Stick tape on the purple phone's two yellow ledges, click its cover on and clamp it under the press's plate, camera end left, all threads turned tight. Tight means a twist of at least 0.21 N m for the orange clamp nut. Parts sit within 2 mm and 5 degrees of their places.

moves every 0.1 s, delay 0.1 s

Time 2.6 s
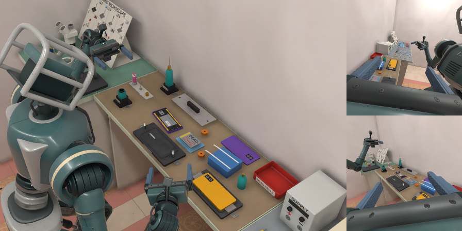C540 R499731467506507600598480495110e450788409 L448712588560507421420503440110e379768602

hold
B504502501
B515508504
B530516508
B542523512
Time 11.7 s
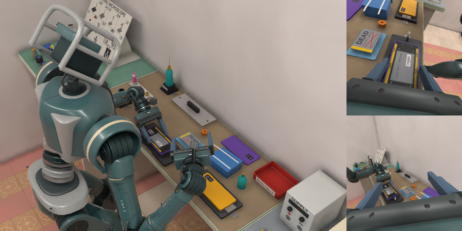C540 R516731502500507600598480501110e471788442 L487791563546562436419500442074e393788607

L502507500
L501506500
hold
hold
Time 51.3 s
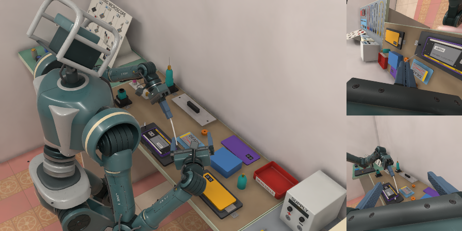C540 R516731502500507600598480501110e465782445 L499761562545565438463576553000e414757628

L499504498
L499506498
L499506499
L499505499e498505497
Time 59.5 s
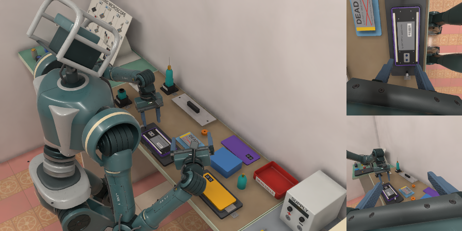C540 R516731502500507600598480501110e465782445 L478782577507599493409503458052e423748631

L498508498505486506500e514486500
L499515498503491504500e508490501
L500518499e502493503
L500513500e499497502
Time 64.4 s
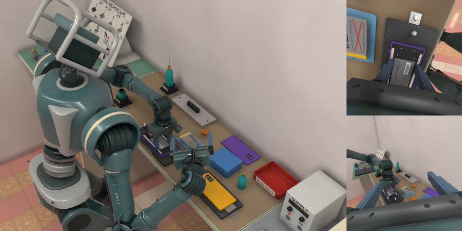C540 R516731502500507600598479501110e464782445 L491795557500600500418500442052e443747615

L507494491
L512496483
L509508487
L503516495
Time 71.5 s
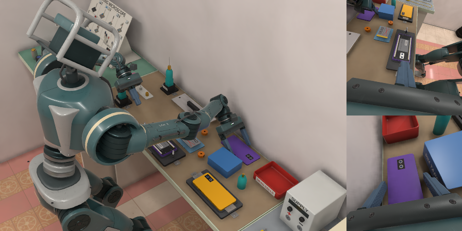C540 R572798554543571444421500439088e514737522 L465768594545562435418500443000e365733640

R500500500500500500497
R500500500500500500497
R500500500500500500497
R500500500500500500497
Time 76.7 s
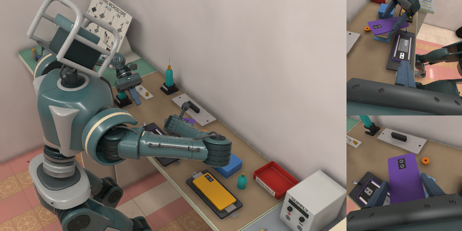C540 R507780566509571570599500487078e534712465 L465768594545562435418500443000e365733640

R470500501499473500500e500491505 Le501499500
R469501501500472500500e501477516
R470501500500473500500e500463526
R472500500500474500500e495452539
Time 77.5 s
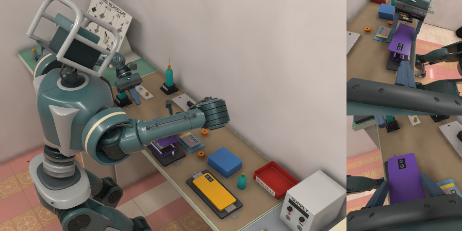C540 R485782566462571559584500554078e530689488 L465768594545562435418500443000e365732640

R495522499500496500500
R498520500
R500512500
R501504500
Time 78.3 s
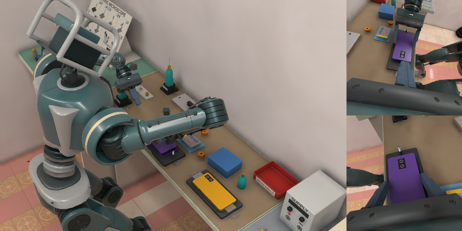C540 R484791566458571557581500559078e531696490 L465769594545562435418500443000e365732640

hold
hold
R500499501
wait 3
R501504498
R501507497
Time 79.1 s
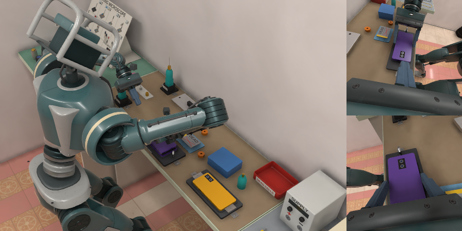C540 R484791566458571557581500559078e531696490 L465768594545562435418500443000e365732640

R501507498501500501500
R500506499
R500506499
R500505500
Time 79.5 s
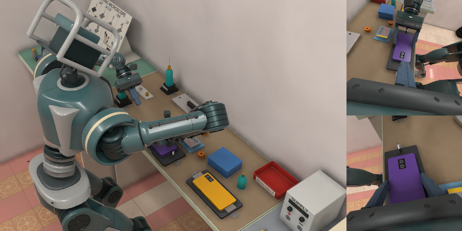C540 R484794565458570558581500559078e532700489 L465768594545562435418500443000e365732640

R500503500
hold
hold
R500502500 L507506491499500499500
R500501500 L515513481498500499500
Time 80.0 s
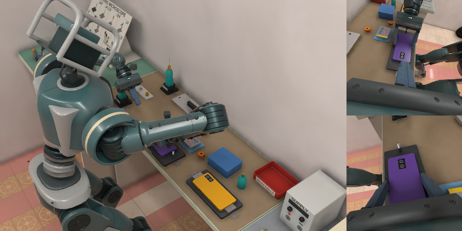C540 R484794565458570558581500559078e532700489 L466769593546561435418501443000e366734640

L522519471497500498500
R500500500500500500500 L526522466496499497500
L527524464496499497500
L526524466496499497500
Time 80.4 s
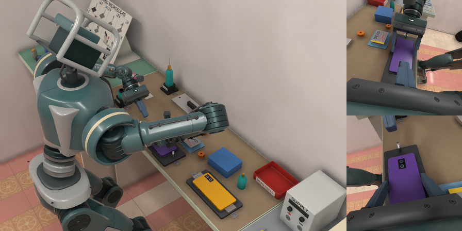C540 R484794565458570558581500559078e532700489 L476779579548556432418500442000e378747638

L520523474
L513522482499499499500
L508521488
L505521492500500500500
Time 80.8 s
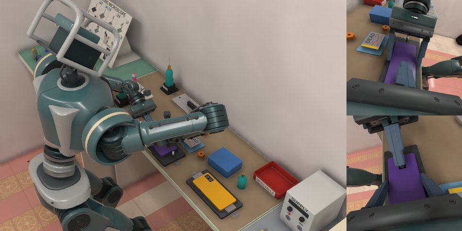C540 R484794565458570558581500559078e532700489 L482788570549553431419500442000e385756633

L503519497
L500517501
L498517502
R500500500 L496522503
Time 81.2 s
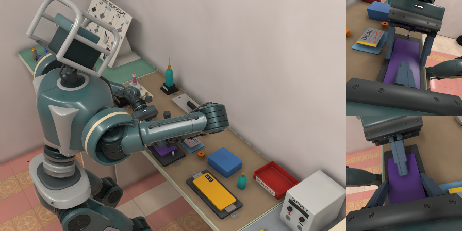C540 R484794565458570558581500559078e532700489 L484793569551551431419501442000e385758631

L496522502
L495521502
L496515501
L496507499
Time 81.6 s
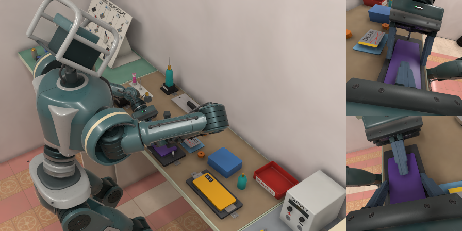C540 R484794565458570558581500559078e532700489 L484793569551550430419502442000e384759631

L498500498
L499493500
L496483506
L491476513501500500511
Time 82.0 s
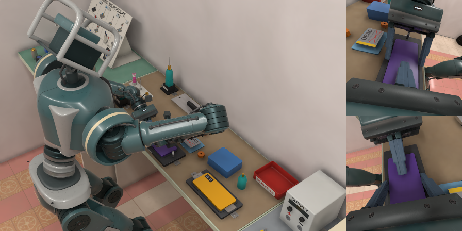C540 R484794565458570558581500559078e532701489 L483789570549553431419500442000e385757633

R500499500 L484473522501500501500
R500498500 L478474529502500502527
L473476535503501502500
L471478539503501502525
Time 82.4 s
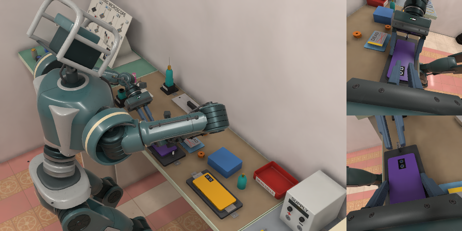C540 R484794565458570558581500559078e532700489 L474778581548556433419500442026e375745638

R500502500 L471479539503501503500
R500504500 L472481536503501503515
R500504500 L477484530503501502500
L484489522
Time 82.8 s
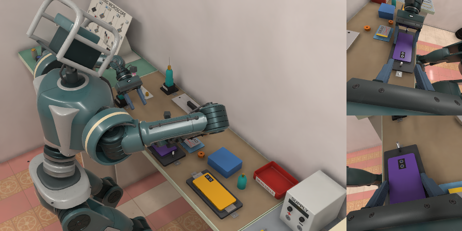C540 R484794565458569558581500559078e532701489 L462770597546561435418500443050e363731639

L492495511
L497499504
hold
L501500500
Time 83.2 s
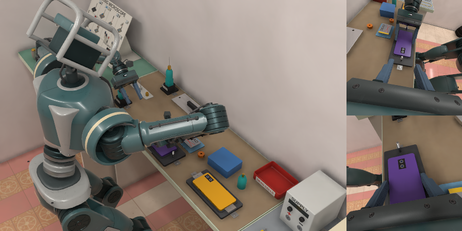C540 R484794565458569558581500559078e533701489 L460768600545561435418500443050e360728639

L501500500
hold
hold
R500503500499500500512
hold
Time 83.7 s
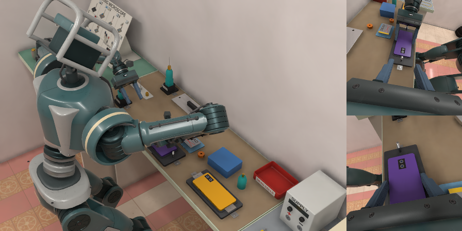C540 R484794565457569558581501559080e532701489 L460768600545561435418500443050e361729639

hold
hold
hold
hold
R501489502500501500500
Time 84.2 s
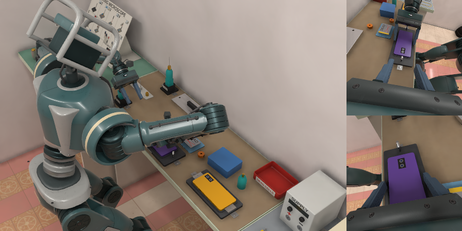C540 R484795565458570558581501559090e532701489 L460768600545561435418500443050e361729639

R503479506500504500505
R508480515501511500500
R513488524501518501506
R521495532501524501500e506559474 Le499500500
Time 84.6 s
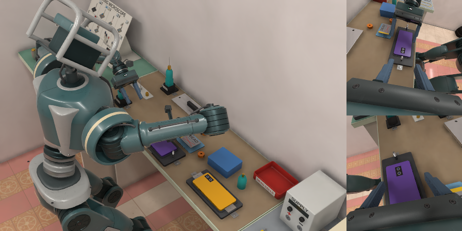C540 R487787571466569564589501546101e534705482 L460768600545561435418500443050e361729639

R527497537501528500500e499562489
R530498541502532500500e495556502
R531497542503535500500e491548517
R530497542503535499500e488539530
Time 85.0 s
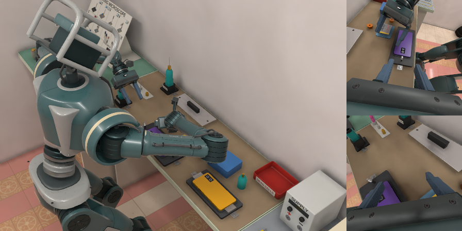C540 R499786588497568573600501503101e532728483 L460768600545561435418500443050e361729639

R530497542502535499500e485531539
R529497542502534499500e482524545
R528498540502534499500e478518550
R526498537502532499500e475512551
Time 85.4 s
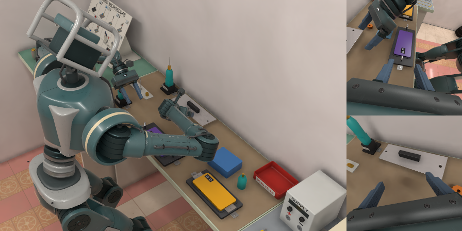C540 R512786605534567566589500455101e525738501 L460768600545561435418500443050e361729639

R523497534502530499500e475501551
R519498529502525498500e477489547
R516498524501520498500e479482542
R512497518501515499500e482484533
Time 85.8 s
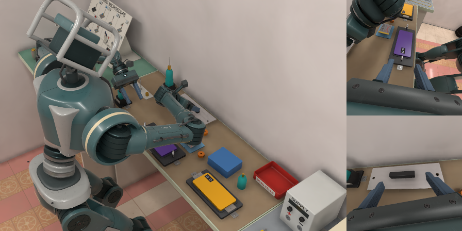C540 R521785617557565550566500425101e516736520 L460768600545561435418500443050e361728639

R508498513501511499500e486490522
R504499507
hold
R500499500500500500500
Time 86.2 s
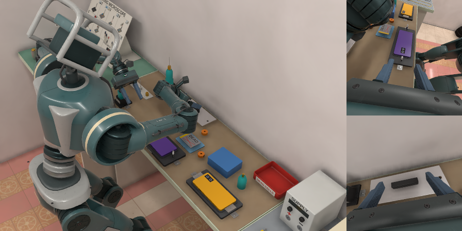C540 R524785620563564544558500418101e512733526 L460768600545561435418500443050e361729639

hold
R500501501
R503507505e497497503
R507513508500499501500e494496509
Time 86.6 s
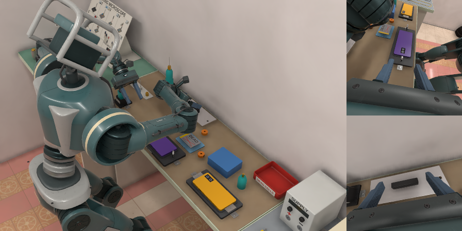C540 R524786621563564544558500418101e511733527 L460768600545561435418500443050e361729639

R507515508e494494508
R505515506e493496509
R501515503e494501505
R500514501
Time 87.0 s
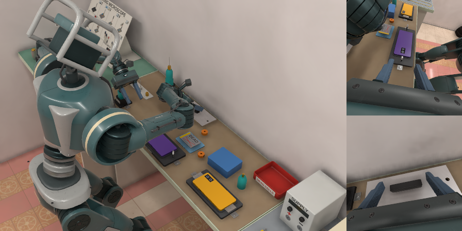C540 R527792624562565545558500419101e509732530 L460768600545561435418500443050e361729639

R500509500
hold
hold
R500500499500500500469
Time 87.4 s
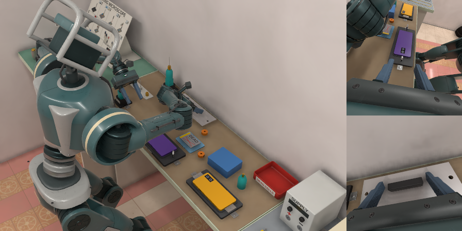C540 R526795624562565545558500419101e508733530 L460768600545561435418500443050e361729639

hold
hold
hold
hold
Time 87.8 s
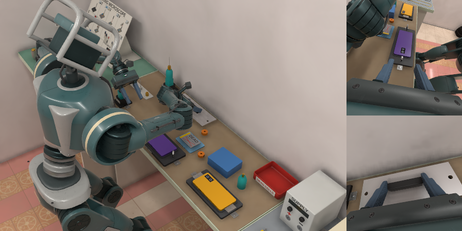C540 R526795623562565545558501419080e508733530 L460768600545561435418500443050e361729639

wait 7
R500492500
R500485500
R500479501
R499481500
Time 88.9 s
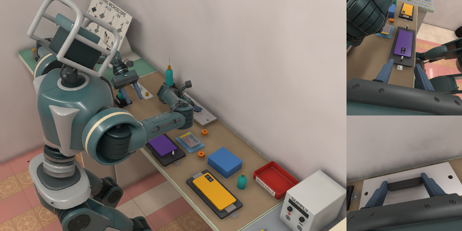C540 R526791623562565545558500419080e509730530 L461769600545561435418500443050e361729639

R500487500
hold
hold
R500487500
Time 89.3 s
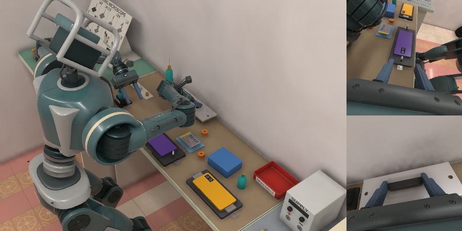C540 R526787624562565545558500419080e510729529 L460769600545561435418500443050e361729639

R498475498
R491471487
R482477475
R477485466
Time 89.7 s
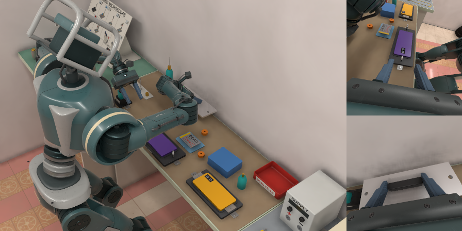C540 R524778620562565545558500419080e515723526 L460769600545561435418500443050e361729639

R474493462e515493483
R473498461e512496485
R472500460e510500486
R472500460e508501488
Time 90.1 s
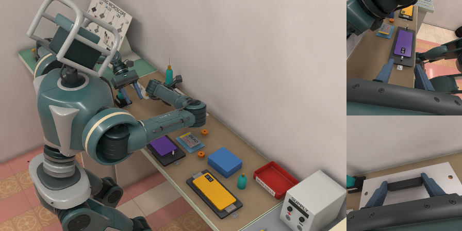C540 R513775604562565545558500419080e521722519 L460768600545561435418500443050e361729639

R472500460e506503490
R472500461e504495495
R472501460500500499500e501480503
R472500460e497470510
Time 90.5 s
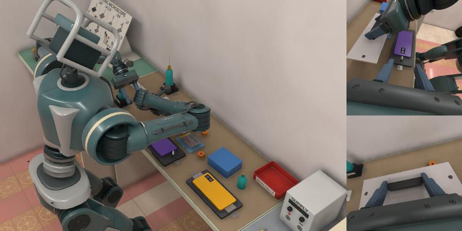C540 R501776587562565545559500419080e522719517 L460768600545561435418500443050e361729639

R472500460500500500500e493471514
R474502462e489474516
R477504466e486480518 L500500500501500500500
R484510477e488494515
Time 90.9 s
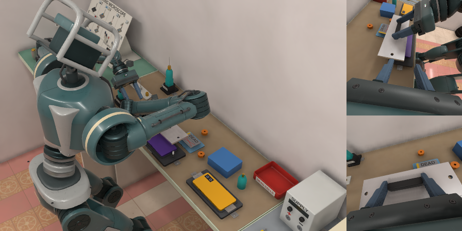C540 R490776571562564545559500419080e519708523 L460768600545561435418500443050e361729639

R491513488e493506509
R496509495e497507504
R499503498e499503501
Re499498501
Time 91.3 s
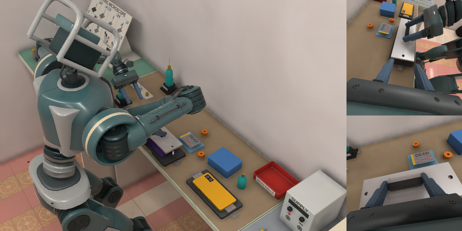C540 R486780566562564545559500419080e517710525 L461769600545562436418501443050e361729639

hold
hold
hold
hold
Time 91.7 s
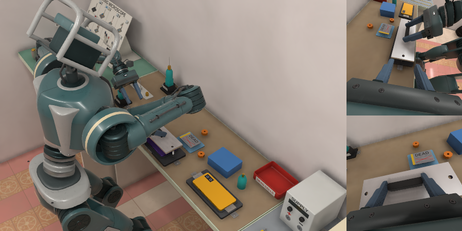C540 R486780566562564545559500419080e517709525 L460769600545562436418501443050e361728639

R502501497
R503504495
R502503496
R500501498501501499500
